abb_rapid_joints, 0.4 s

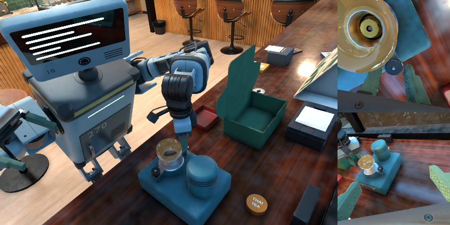R joints 74 84 14 138 -72 75 34, 344 -283 322, 77 49 -42, 51 -86 -7, 110. L joints 135 19 -90 88 -71 96 -65, 494 51 136, 0 -1 -100, -71 70 -1, 33. Torso joints 424. Base. Camera 846 -325 650, -58 55 -60, 74 66 -12
T_ROB_R: MoveAbsJ [73.9,84.2,14.3,137.7,-71.9,74.8,33.6], vmax, fine, tool0;
T_ROB_R: g_MoveTo 110.0;
T_ROB_L: MoveAbsJ [135.0,18.6,-90.4,87.7,-71.1,96.1,-64.6], vmax, fine, tool0;
T_ROB_L: g_MoveTo 32.9;
Set_torso [423.8];
Set_base [0.0,0.0,0.0];

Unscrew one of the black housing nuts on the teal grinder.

T_ROB_L: MoveAbsJ [134.7,18.5,-90.8,88.1,-71.7,95.8,-64.2], vmax, fine, tool0;
T_ROB_L: g_MoveTo 14.9;
Set_base [-0.1,0.2,0.0];
